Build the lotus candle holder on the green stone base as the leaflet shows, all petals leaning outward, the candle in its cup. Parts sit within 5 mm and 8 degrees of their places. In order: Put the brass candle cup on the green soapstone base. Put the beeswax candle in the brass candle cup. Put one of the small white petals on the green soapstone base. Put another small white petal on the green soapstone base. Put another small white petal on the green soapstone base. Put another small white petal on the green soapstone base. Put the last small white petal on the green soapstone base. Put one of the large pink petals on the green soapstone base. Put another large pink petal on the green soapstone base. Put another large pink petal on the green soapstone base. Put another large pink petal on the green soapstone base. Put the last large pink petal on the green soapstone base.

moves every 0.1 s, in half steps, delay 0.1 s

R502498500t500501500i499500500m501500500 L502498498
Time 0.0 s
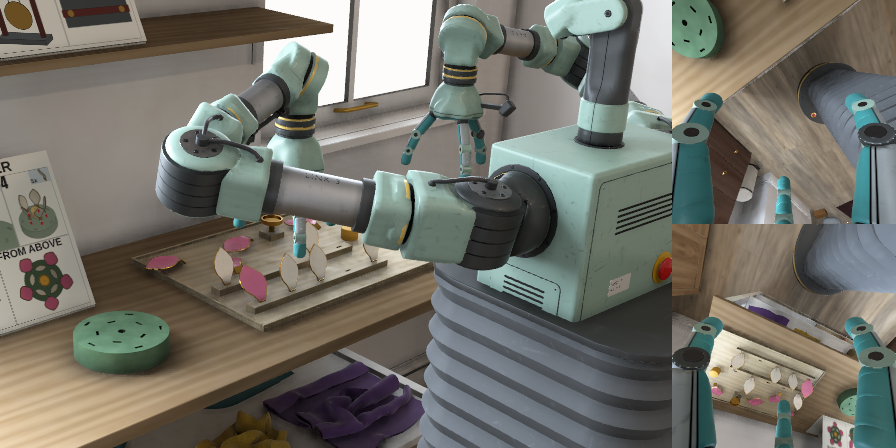C521 R560640700500600500426500433142t500418647i571541647m429541647e623596727 L492645622500600500574500567142t500582647i571459647m429459647e464604560

Rt500509500i492496500m508496500 L509498489
Rt500512500i490494500m510494500 L518498476
R502496498t500511500i491494500m509494500 L538496450
Rt500508499i491495499m509495499 L555496423
Rt500506500i491495500m509495500 L568498402
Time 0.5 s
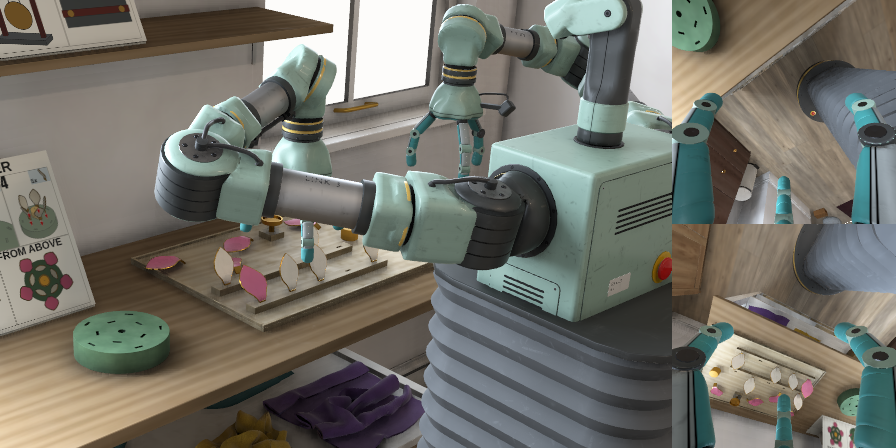C521 R560640700500600500426500433123t500431647i560534647m440534647e623596727 L496645616500600500574500567142t500582647i571459647m429459647e465604557

Rt500505500i491495500m509495500 L568498402
Rt500506500i490494500m510494500 L548496429
Rt500507500i490494500m510494500 L525496468
Rt500508500i490494500m510494500
Rt500508500i490494500m510494500
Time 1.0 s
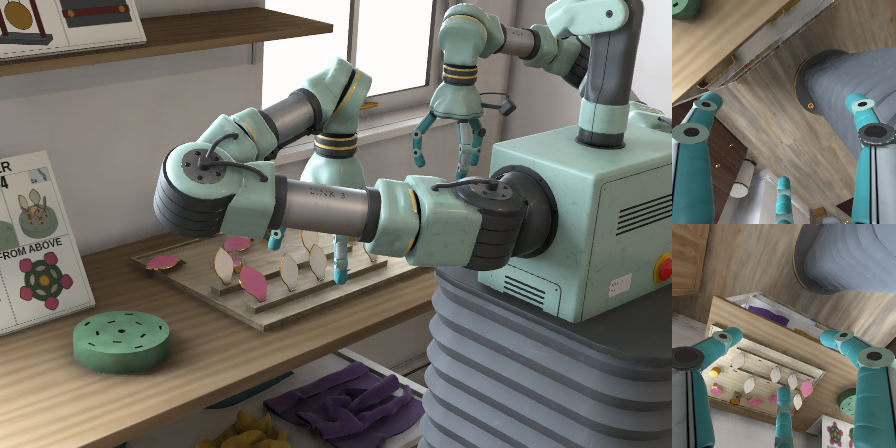C521 R560640700500600500426500433093t500441647i545526647m455526647e623596727 L507645600500600500574500567142t500582647i571459647m429459647e466605547

Rt500508500i490494500m510494500
Rt500508500i496497500m504497500
Rt500508500i496498500m504498500
R506496497t500511500
R506496497t500505499i490495498m510495498 L504494498
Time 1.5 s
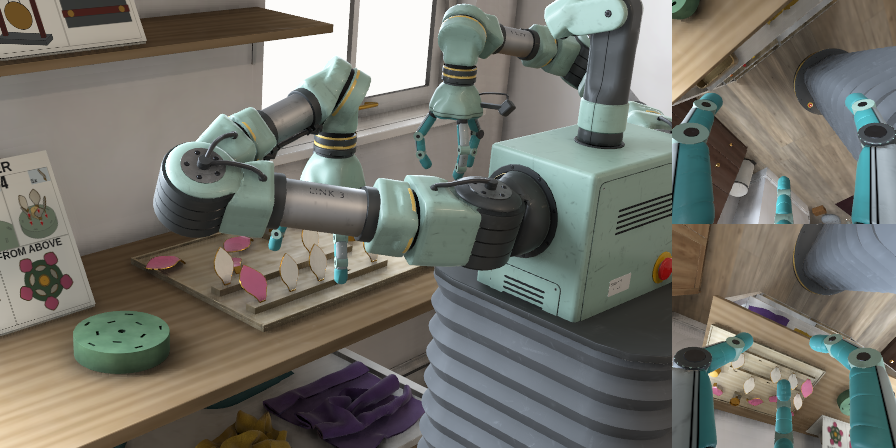C521 R560640700500600500426500433070t500454647i536520647m464520647e623596727 L507645601500600500574500567142t500582647i571459647m429459647e466605547

R506496497t500503500i499499500m501499500
Rt500505499i495497499m505497499
R504496498t500503501i503502501m497502501
Rt500502500
hold
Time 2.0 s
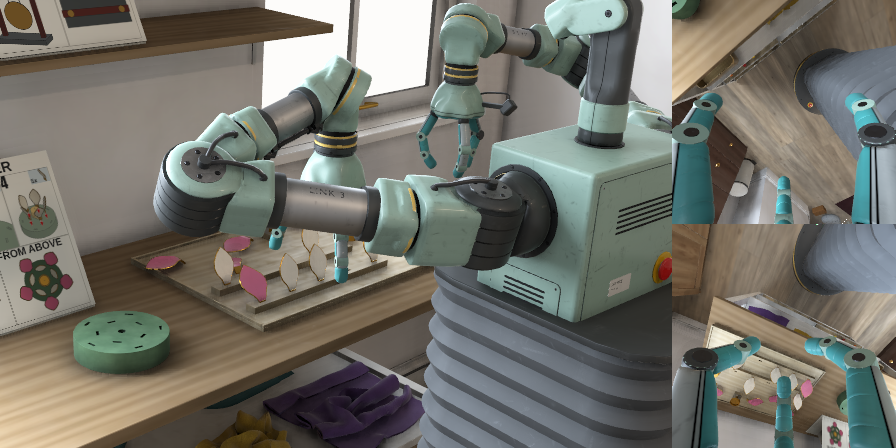C521 R561640700500600500426500433058t500461647i531518646m469518646e623596727 L507645600500600500574500567142t500582647i571459647m429459647e466605547

hold
B501500503
B504501511
B507502521
B510502532
B514503541
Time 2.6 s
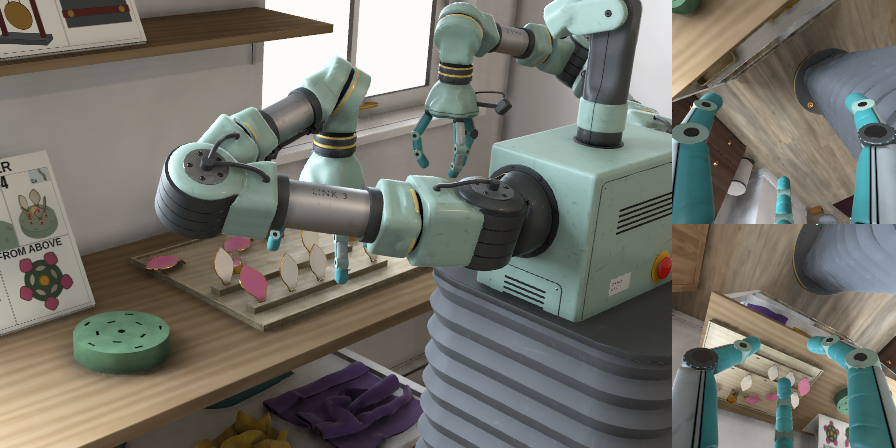C521 R557640699500600500428500431062t500461646i533520647m467519647e618596728 L506644598500600500572500569142t500582647i571459647m429459647e466605544

B517504550
B519505557
L502498498 B521506564
B523506570
B525506575
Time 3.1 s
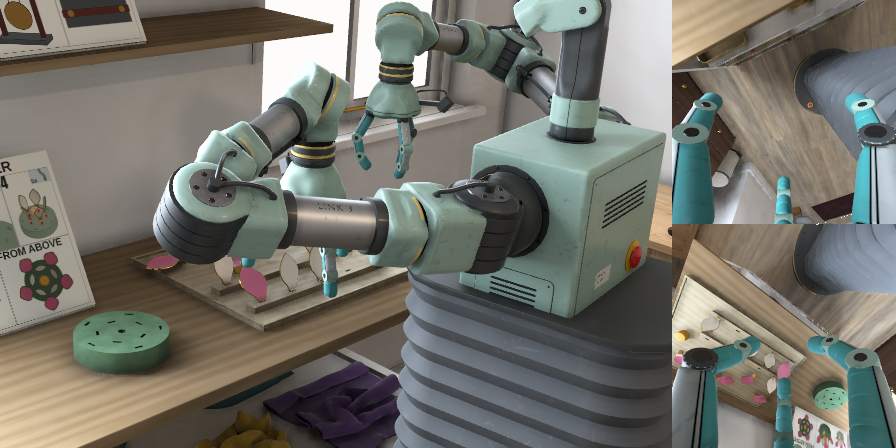C521 R529640694500600500442500418062t500461646i533520647m467519647e584596734 L498645585500600500557500582142t500582647i571459647m429459647e471605524

B526507579
B526508581
B526508581
B526507580
B526507578
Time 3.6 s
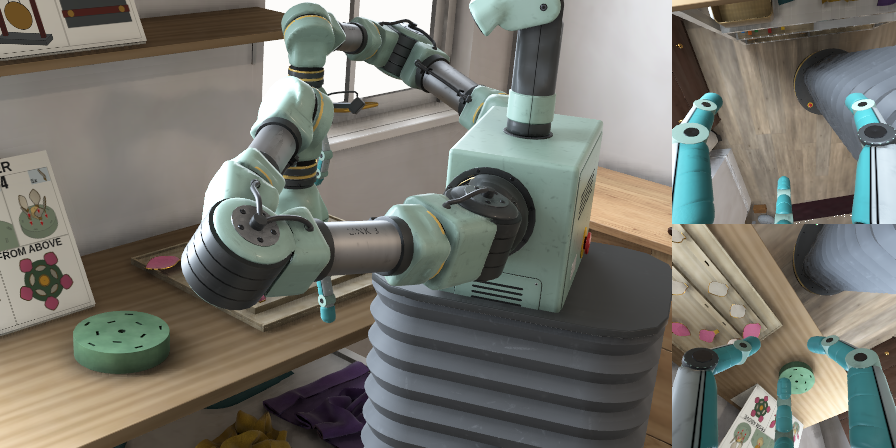C521 R490640675501600500469500405062t500461646i533520647m467519647e532596729 L493645562500600500531500595142t500582647i571459647m429459647e485605495

B525507574
B523506570
B521505564
B519505557
B516504549
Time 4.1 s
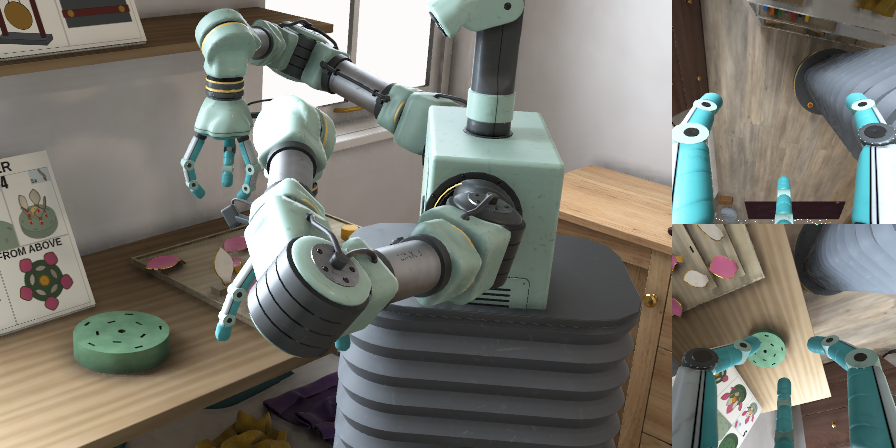C521 R461640648501600500495500400062t500461646i533520647m467520647e486596712 L494645540500600500504500600142t500582647i571459647m429459647e504605474

B513503541
B510502531
B507502521
B504501511
hold
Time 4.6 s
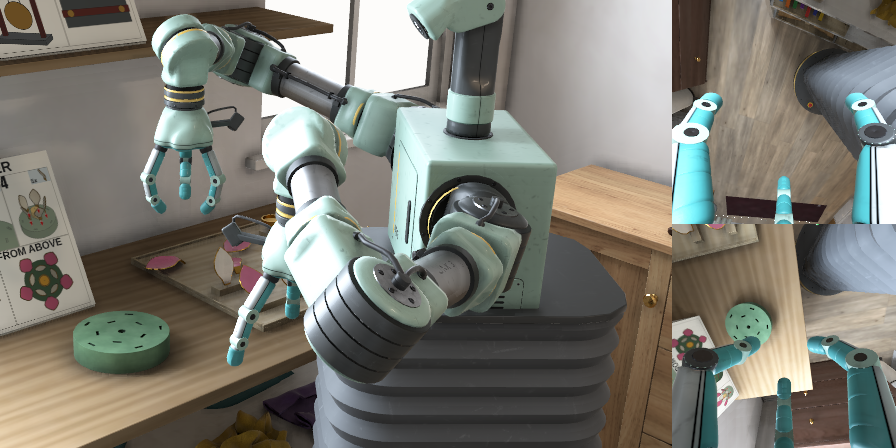C521 R450640632501600500509500400062t500461646i533520647m467520647e465596699 L498645529500600500490500600142t500582647i571459647m429459647e516605465

hold
R503498506
R506504520500502500500
R508512539500506500500
R515524575500514500500
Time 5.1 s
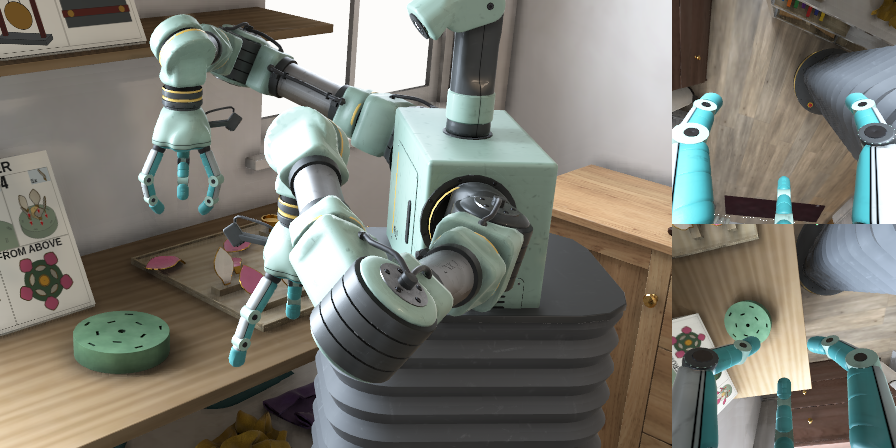C521 R450640632500600500510500400062t500461646i533520647m467520647e465596699 L498644529500600500490500599142t500582647i571459647m429459647e517605465

R521534605500518500500
R527540626500522500500
R528544632500522500500
R528544632500522500500
R528544632500522500500
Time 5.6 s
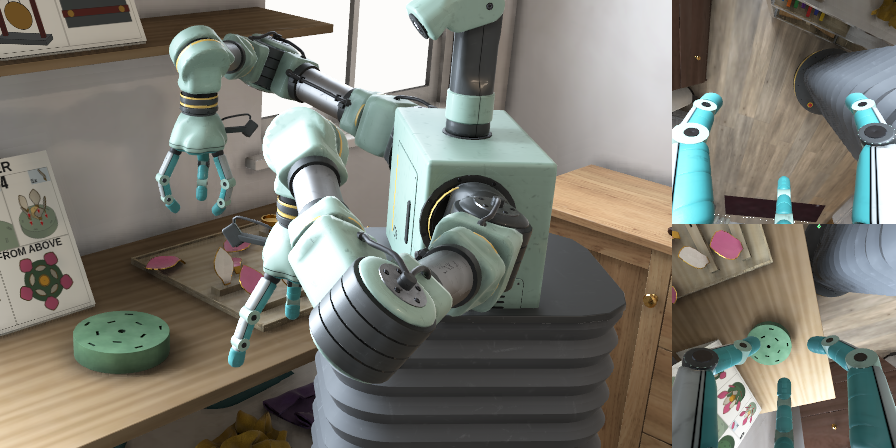C521 R454648656500600500495500400062t500461646i533520647m467520647e479604720 L498645529500600500490500599142t500582647i571459647m429459647e517605465

R528544632502522500500
R526542632502524500500
R526542630502524500500
R528544630500524500500
R528544630500522500500
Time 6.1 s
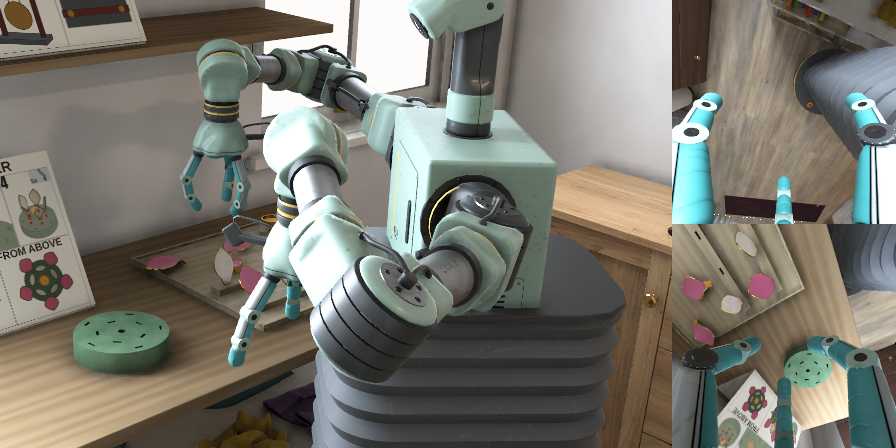C521 R459659687500600500477500403062t500461646i533520647m467520647e505613739 L498644529500600500490500599142t500582647i571459647m429459647e517605465

R528544632502522502500
R528542632502522502500
R528542630502522500500
R526542630502522500500
R526544630502522500500
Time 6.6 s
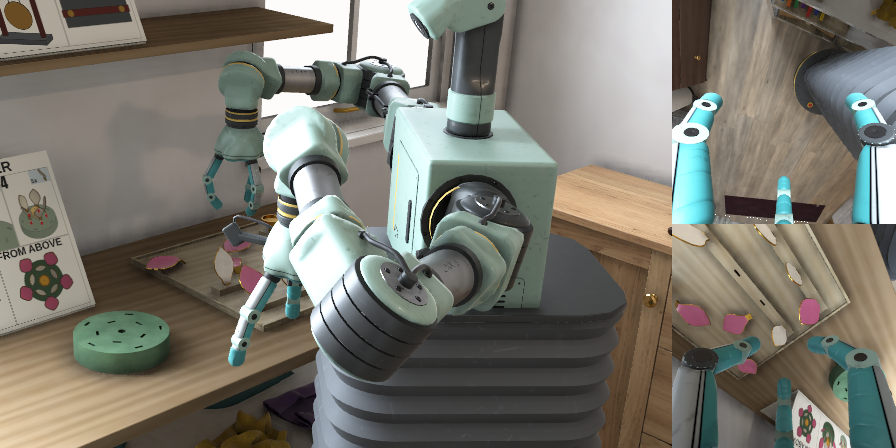C521 R466670718500600499460499409062t500461646i533520647m467520647e530618746 L498644530500600500490500599142t500582647i571459647m429459647e516605465

R528544630502524502500e551512504 Le498502500
R528542630502524502500e538512501
R528542630500524502500e526510500
R526542630500522500500e512502501
R528542630502522500500e502504498
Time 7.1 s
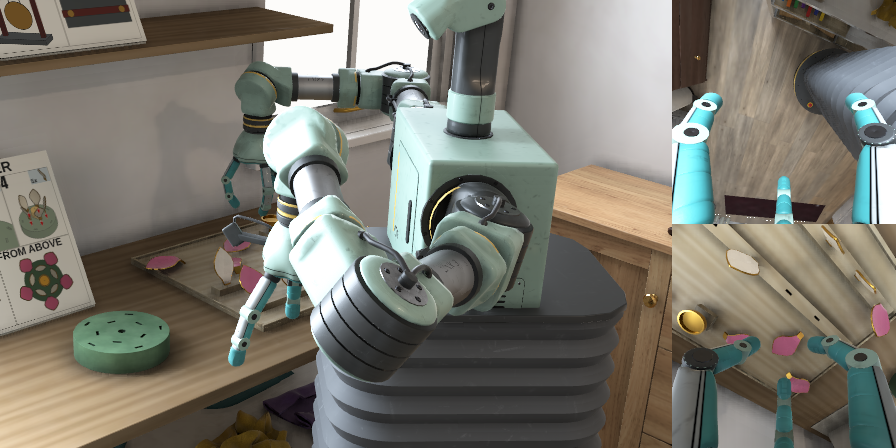C521 R471681749500600499443499418062t500461646i533520647m467520647e542620747 L498644530500600500490500599142t500582647i571459647m429459647e516605465

R527544628502522500500
R525542626502522502500
R525540618502522502500
R518530595502518502500
R514520565502512500500
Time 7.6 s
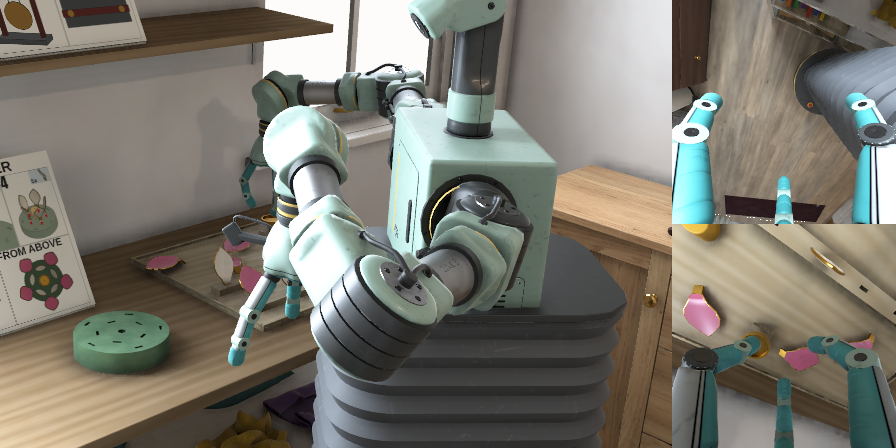C521 R477691777500600499431499428062t500461646i533520647m467520647e538620747 L498644530500600500490500599142t500582647i571459647m429459647e516605465

R507508534
hold
hold
hold
hold
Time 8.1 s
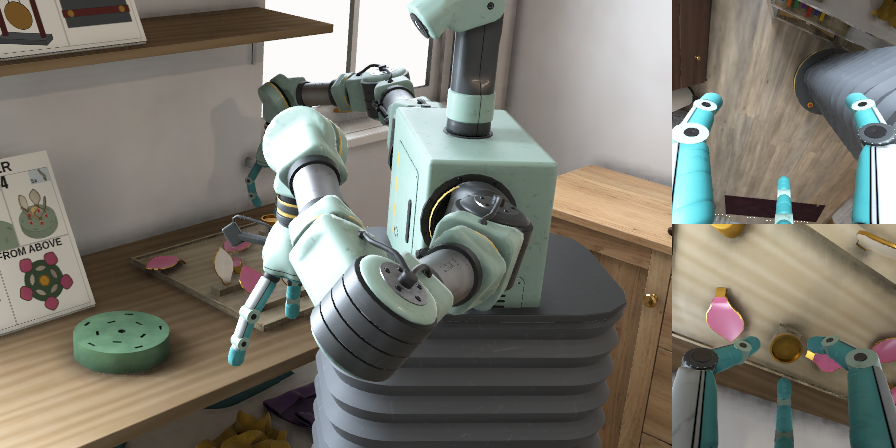C521 R479695788500600499426500433062t500461646i533520647m467520647e533620746 L498644530500600500490500599142t500582647i571459647m429459647e517605465

hold
hold
R500496496
R497498494
R497498494
hold
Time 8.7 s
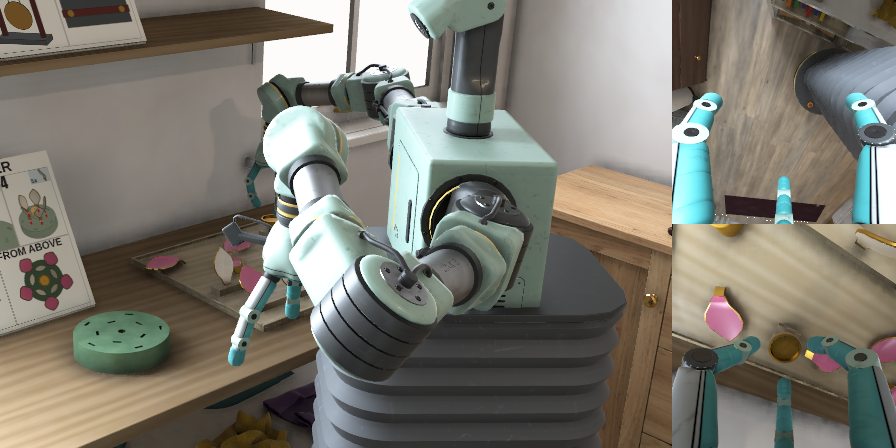C521 R478695788500600500426500433062t500461646i533520647m467520647e533620746 L498644530500600500490500599142t500582647i571459647m429459647e516605465

hold
R502496498
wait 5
R500504498
R498512500
R496528500502502500500
R498536500
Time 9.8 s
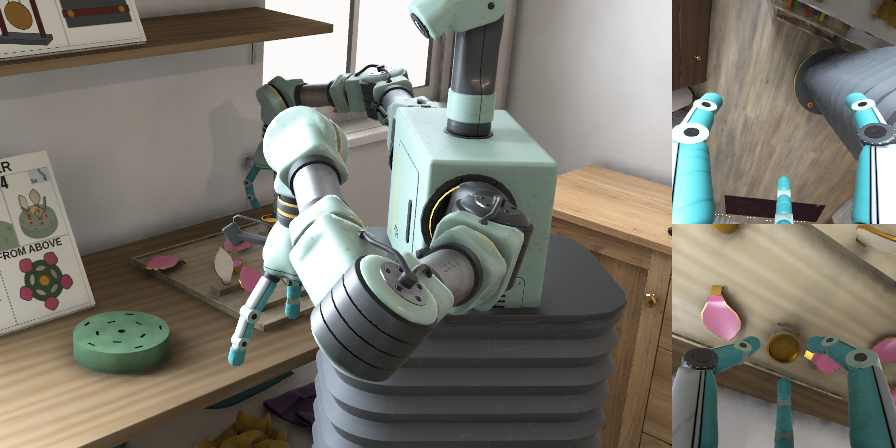C521 R478696788500600500426500433062t500461646i533520647m467520647e532621746 L498644530500600500490500599142t500582647i571459647m429459647e516605465

R500534498
R502524500500500502500
R502512498
hold
hold
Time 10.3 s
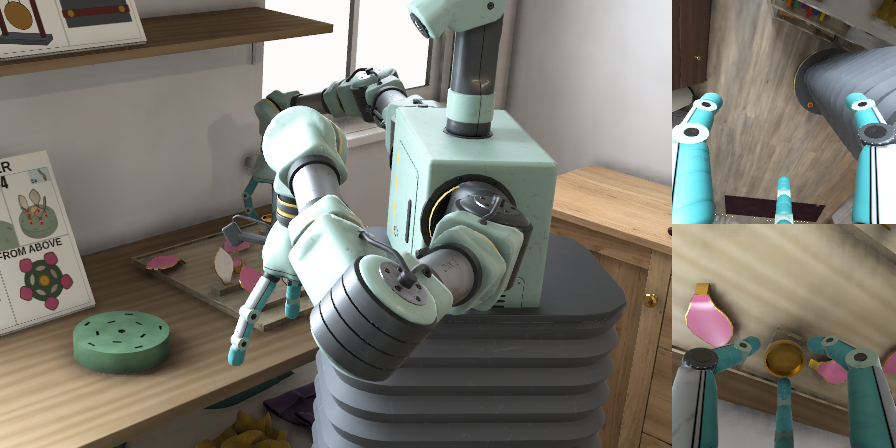C521 R477704788500600500425500434062t500461646i533520647m467520647e529621746 L498644530500600500490500599142t500582647i571459647m429459647e516605465

hold
Rt500504500i496497499m504497499
Rt500512500i490494499m510494499
Rt500505499i493495498m508495498
Rt500501500i498499500m502499500
Rt500501500i499499500m501499500
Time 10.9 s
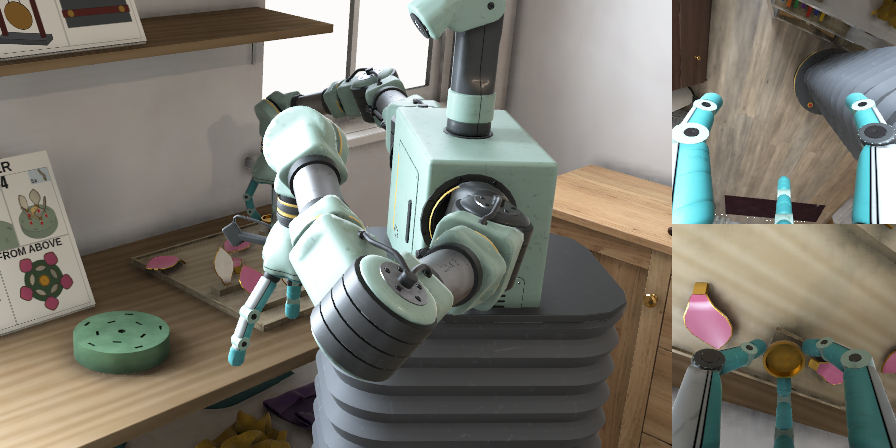C521 R477704788499600500425500434046t500469646i527515646m474515646e529621746 L498644530500600500490500599142t500582647i571459647m429459647e516605465

Rt500512497i488493496m512493496
Rt500520493i477487490m522487490
Rt500523491i473485486m526485486
Rt500521491i475486487m524486487
Rt500519492i477486488m523487488
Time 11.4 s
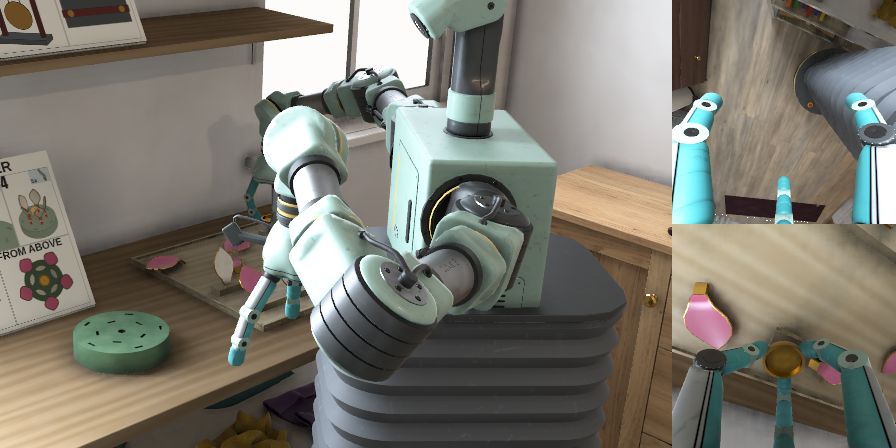C521 R477704788499600500425500434041t500471646i524514646m476514646e529621746 L498644530500600500490500599142t500582647i571459647m429459647e516605465

Rt500517493i479487489m521487489
Ri480488490m520488490
Rt500516493
Rt500516494
R502494498t500515494i481489491m519488491
R502488498
R502478498
R499460492
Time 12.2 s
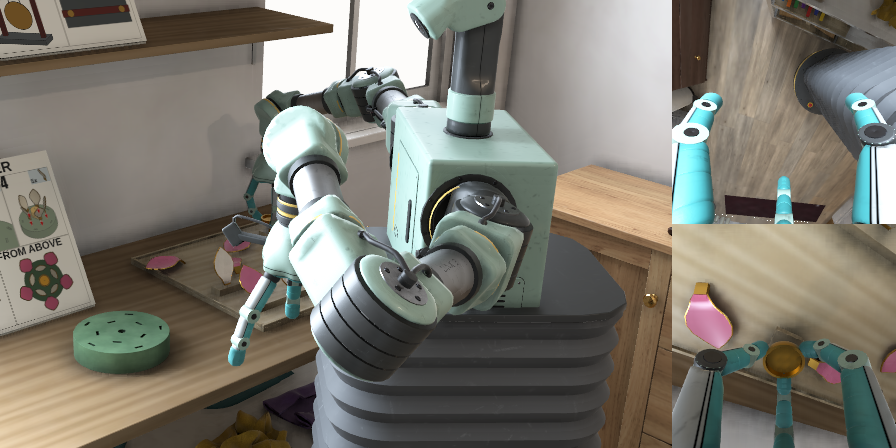C521 R477704788500600500425500434041t500472646i524514646m476514646e529621746 L498644530500600500490500599142t500582647i571459647m429459647e516605465

R496446480
R486434455
R474430430
R463438403
R456452387
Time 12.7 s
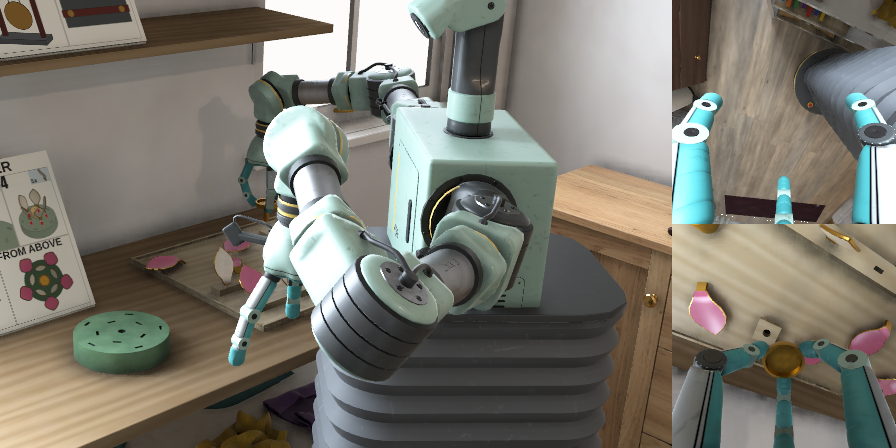C521 R473690779499600500425500434041t500471646i524514646m476514646e535620747 L498644530500600500490500599142t500582647i571459647m429459647e517605465

R453470378
R450484372
R450492370
R450494370
R452494370
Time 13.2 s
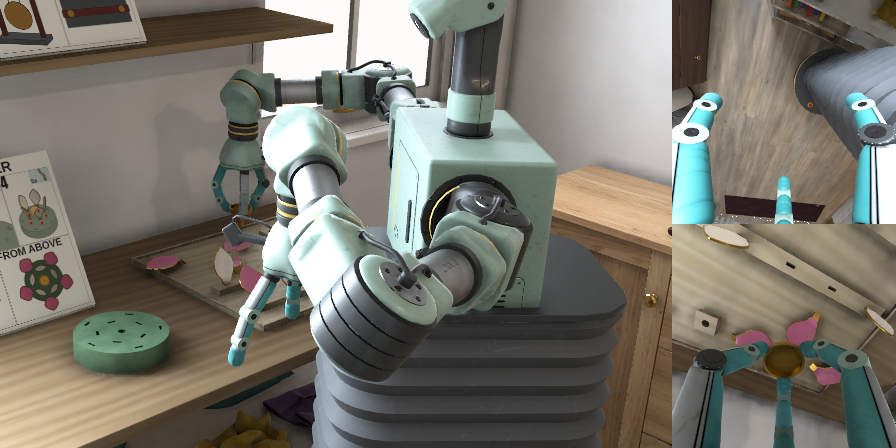C521 R462686750499600501425500434041t500471646i524514646m476514646e533619746 L498644530500600500490500599142t500582647i571459647m429459647e516605465

R450494370
R450492370e422494485 Le500500500
R450492370e416492479
R450490372e409490470
R450494372e404492464
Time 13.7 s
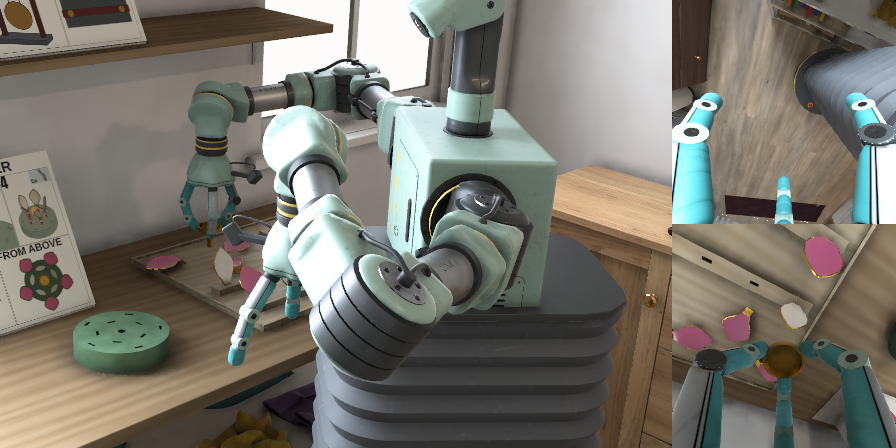C521 R449685720500600501425500434041t500471646i524514646m476514646e518618744 L498644530500600500490500599142t500582647i571459647m429459647e516605465

R450494372e402492459
R450494370498500500500e397494451
R452492370e397496443
R452492370e398496435
R450492372
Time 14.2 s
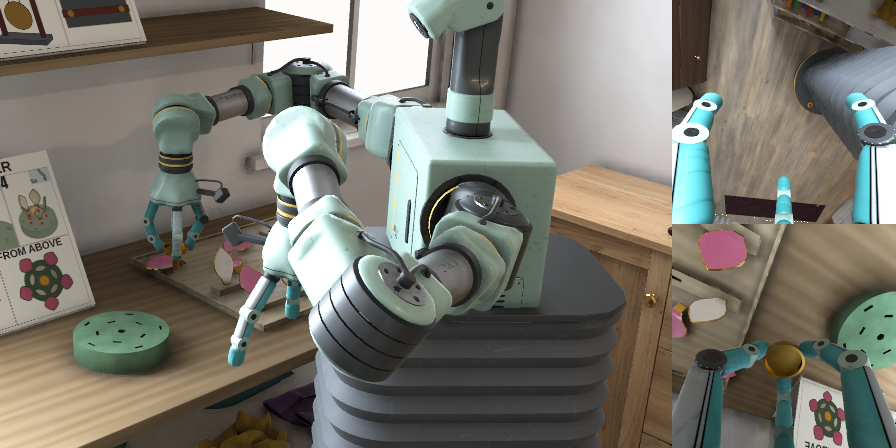C521 R437684690500600500425500434041t500471646i524514646m476514646e495616734 L498644529500600500490500599142t500582647i571459647m429459647e516605465

R450494372
R450494372
R453496376
R458500391
R468508412
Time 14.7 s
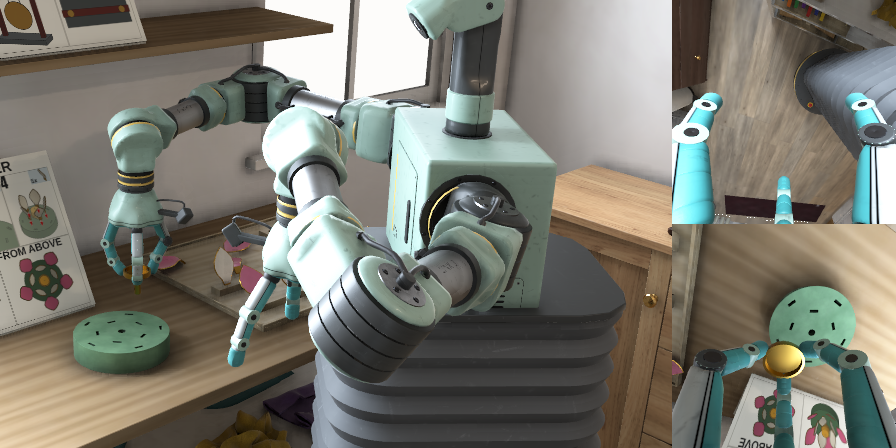C521 R425684660500600500425500434041t500471646i524514646m476514646e473617715 L498645529500600500490500599142t500582647i571459647m429459647e516605465

R481514445i481488491m520489491
R492514475
R499508494
hold
hold
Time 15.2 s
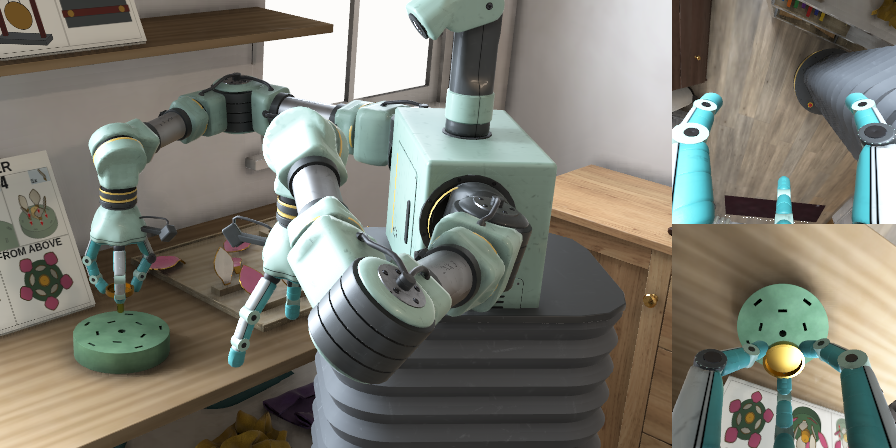C521 R421687650500600500425500434041t500471646i524514646m476514646e465619705 L498645529500600500490500599142t500582647i571459647m429459647e516605465

hold
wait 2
R502498502
R504498504
hold
hold
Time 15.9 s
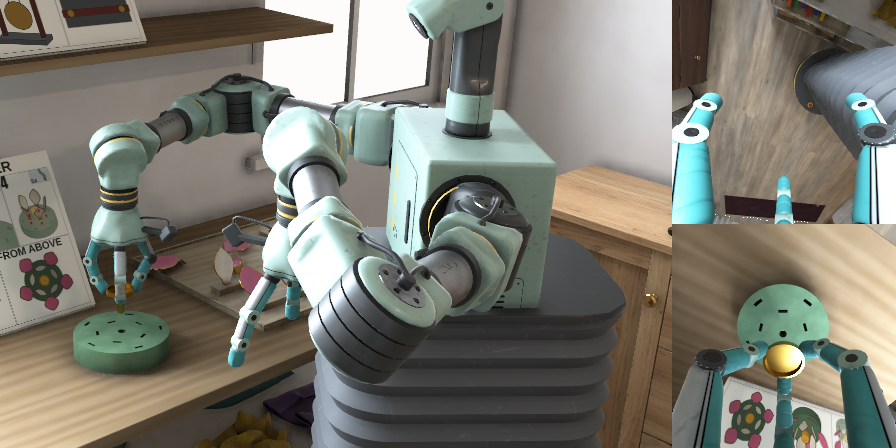C521 R422687650500600500425500434041t500471646i524514646m476514646e466619705 L498645529500600500490500599142t500582647i571459647m429459647e516605465

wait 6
R502502502
R502510502
R502524502
R502532500
R504530500
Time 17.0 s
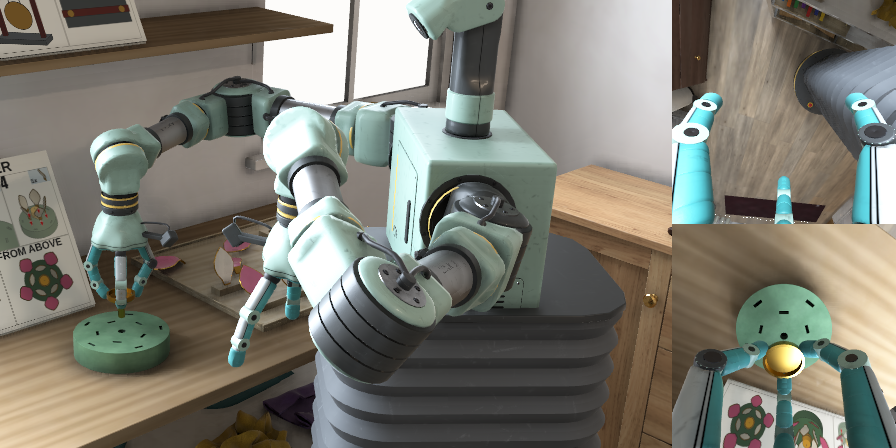C521 R422690651500600500425500434041t500471646i524514646m476514646e466621705 L498645529500600500490500599142t500582647i571459647m429459647e516605465

R504520500
R502508500i480490491m519488491
hold
hold
hold
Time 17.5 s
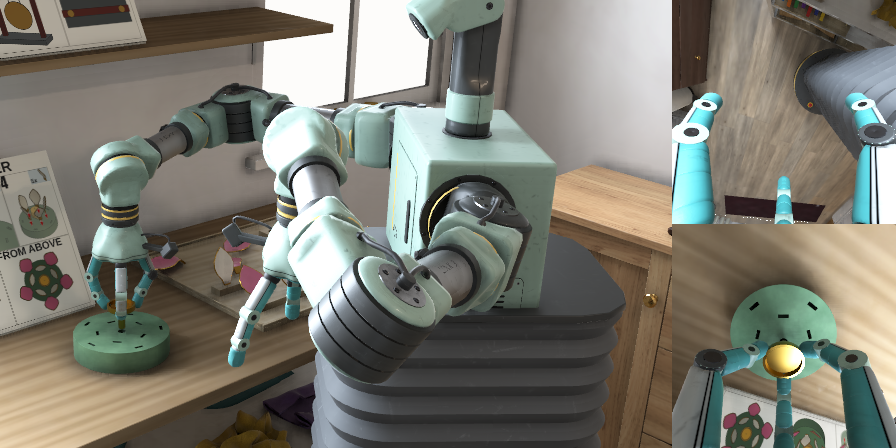C521 R422694650500600500425500434041t500471646i524514646m476514646e466624705 L498645529500600500490500599142t500582647i571459647m429459647e516605465

R502500502
R502504502
R502508502
R502510502
R502510500
R502508500
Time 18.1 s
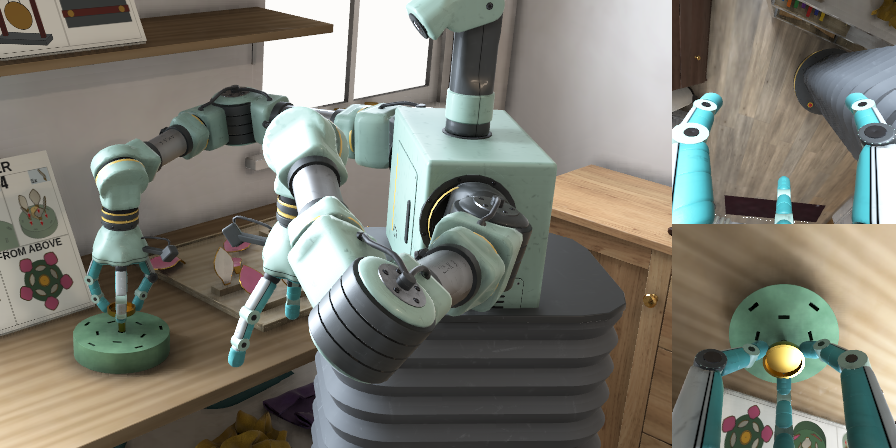C521 R422696650500600500425500434041t500471646i524514646m476514646e466625705 L498645529500600500490500599142t500582647i571459647m429459647e516605465

R502508500
R502510502
R502510502i481488491
R502510502
R502506500
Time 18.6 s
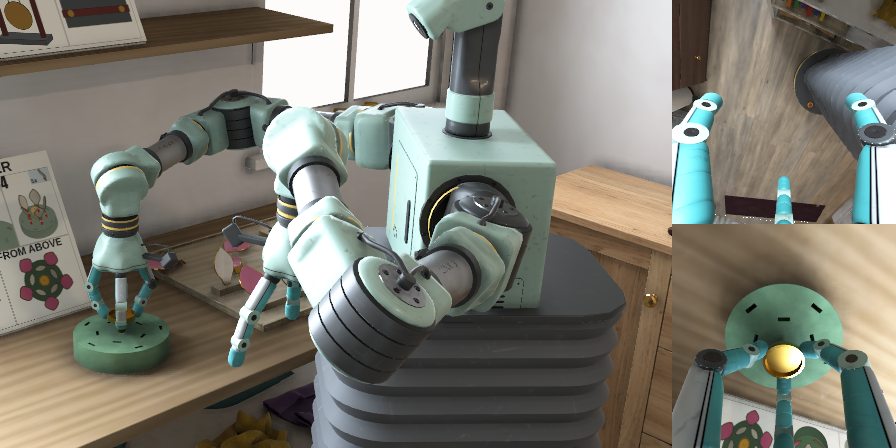C521 R422699651500600500425500434041t500471646i524514646m476514646e466626704 L498645529500600500490500599142t500582647i571459647m429459647e516605465

R502496500
R502496500
hold
hold
hold
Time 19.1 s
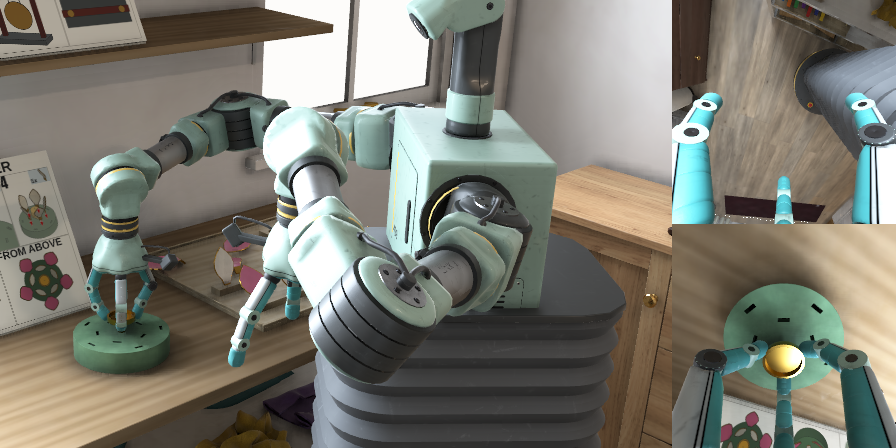C521 R422699650500600500425500434041t500471646i524514646m476514646e466627704 L498645529500600500490500599142t500582647i571459647m429459647e516605465

hold
Ri482489491m519489491
R502498500t500507498i491495497m509495497
Rt500499500i500500501m500500501
Rt500498500i501501500m499501500
Rt500498500i502501500m498501500
Rt500497499i503502499m497502499
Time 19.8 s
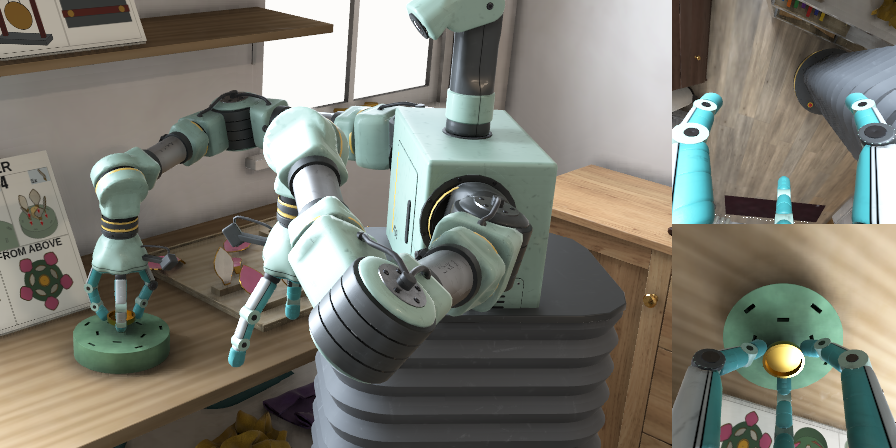C521 R422699650500600500425500434045t500469646i526515646m474515646e466627704 L498645529500600500490500599142t500582647i571459647m429459647e516605465

Rt500495500i505503500m495503500
Rt500495500m495503500
Rt500497501
R502490500
R502480502
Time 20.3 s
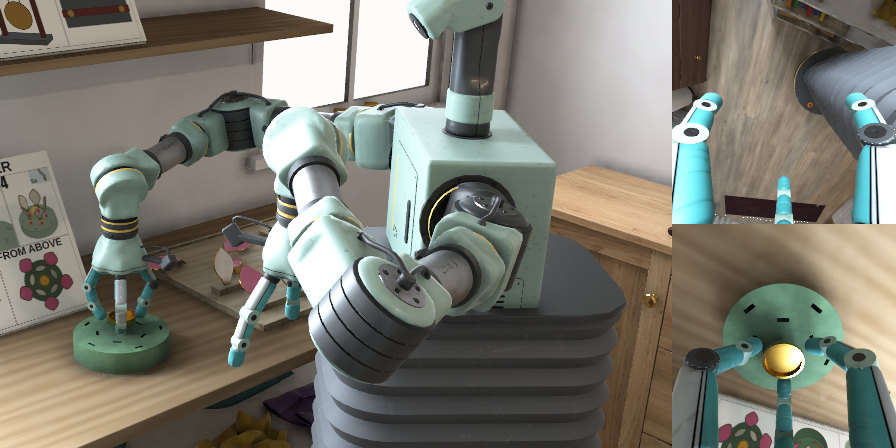C521 R422699650500600500425500434056t500463646i531518646m469518646e465627704 L498645529500600500490500599142t500582647i571459647m429459647e516605465

R507462505i501501500
R511444515
R527442536
R546452564
R564472591
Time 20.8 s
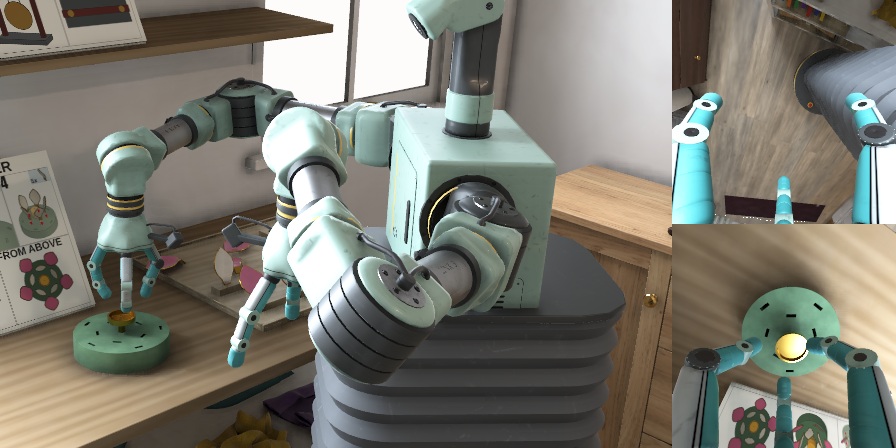C521 R425690654500600500425500434058t500463647i532519646m469518646e468622708 L498645529500600500490500599142t500582647i571459647m429459647e516605465

R574486608
R581494615
R581496617
R583498617
R581498615
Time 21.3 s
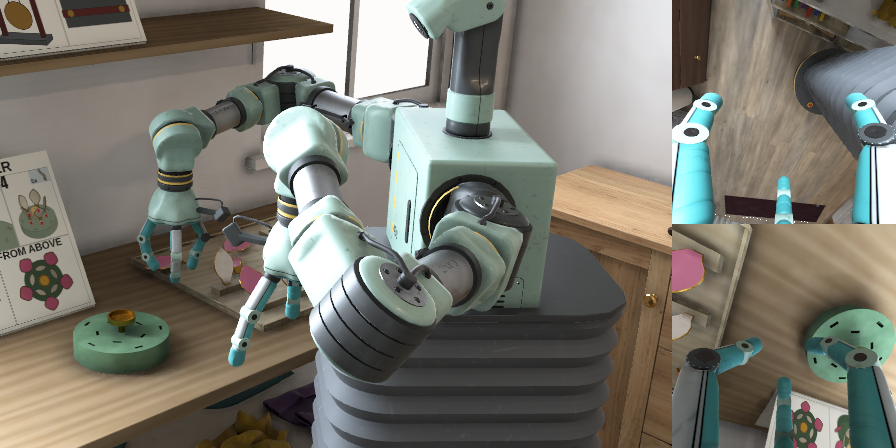C521 R442687680499600500425499434058t500463647i532519646m469518646e488619729 L498644529500600500490500599142t500582647i571459647m429459647e517605465

R583498615
R583498615
R583498617
R581498617
R581496615
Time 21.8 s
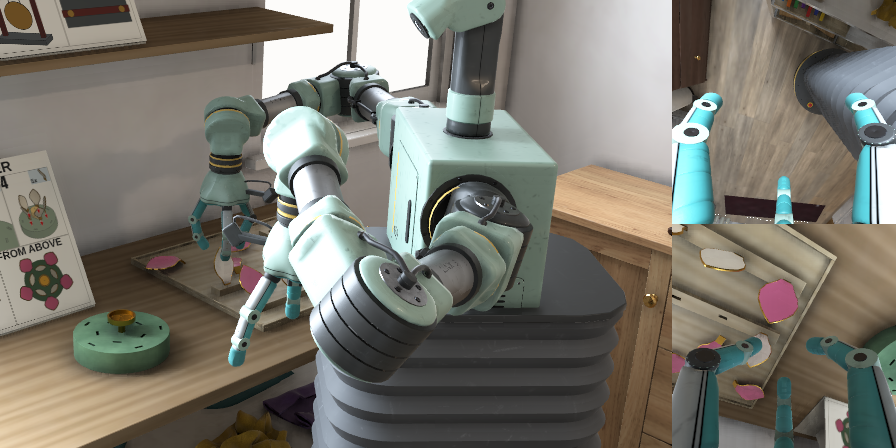C521 R461687708499600500425499434058t500463647i532519646m469518646e518619743 L498644529500600500490500599142t500582647i571459647m429459647e516605465

R583496615
R583498615e615506506 Le498502500
R583498615
R580498613
R583496615
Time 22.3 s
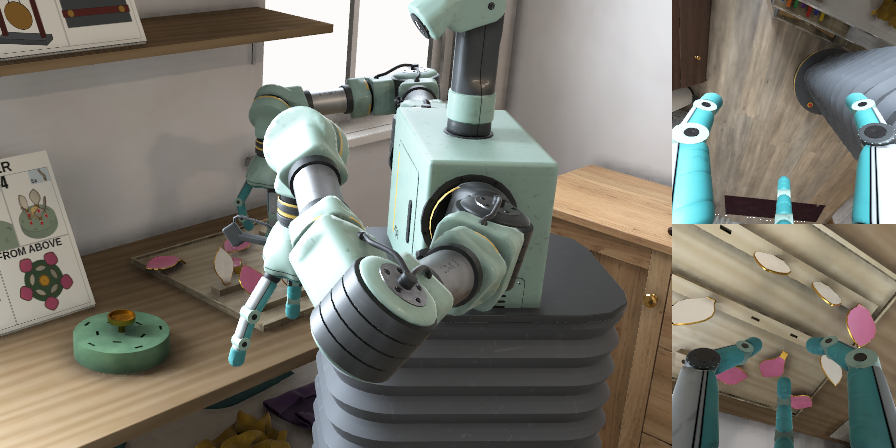C521 R480687735499600499425499434058t500463647i532519646m469518646e547620747 L498644530500600500490500599142t500582647i571459647m429459647e516605465

R583496615
R583498615e567494490
R583498615e555496487
R583498615e545494488
R580504611e532498493
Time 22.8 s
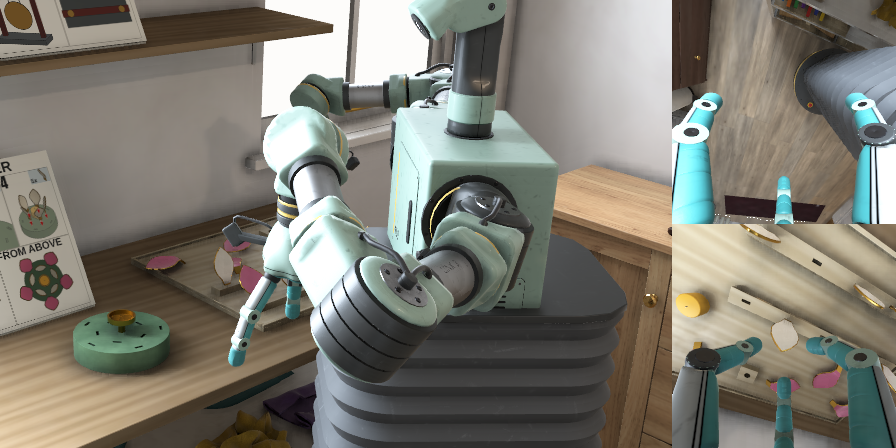C521 R499688762499600499425499434058t500463647i532519646m469518646e565618744 L498644530500600500490500599142t500582647i571459647m429459647e516606465

R578516610
R573534602
R569548596
R557550577
R541538557
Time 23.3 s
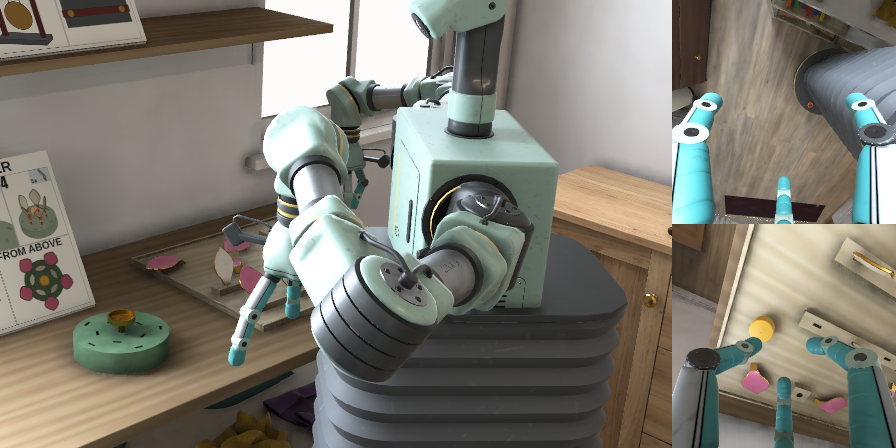C521 R516695787500600499425499434058t500463647i532519646m469518646e569619743 L498644530500600500490500599142t500582647i571459647m429459647e516606465

R525522532
hold
R504498502
R502496498502500500500
hold
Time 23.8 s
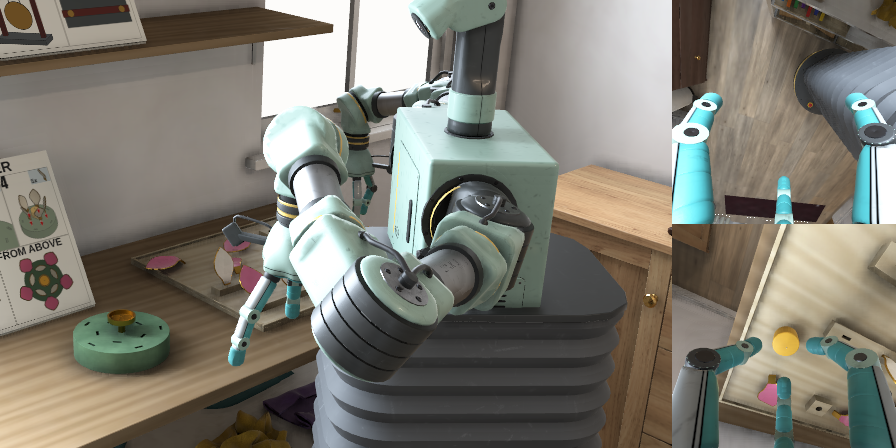C521 R520699793500600500425499434058t500463647i532519646m469518646e566621744 L498644530500600500490500599142t500582647i571459647m429459647e516606465

hold
hold
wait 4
R504506498t500502500i498498500m502499500
R504514496t500506499i493496499m506496499
R503528494t500502500i498499500m502499500e498520500
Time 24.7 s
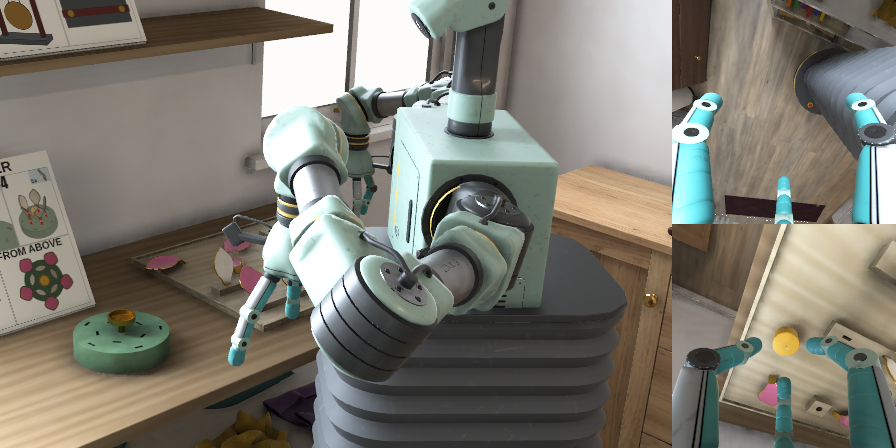C521 R520700793500600500425500434057t500464647i532518646m469518646e567622744 L498644530500600500490500599142t500582647i571459647m429459647e516605465

R503536494t500499500i501501500m498501500e496522500
R504536496i503502501m497502501e494520501
R502526498500500500500t500498500e492514501
hold
hold
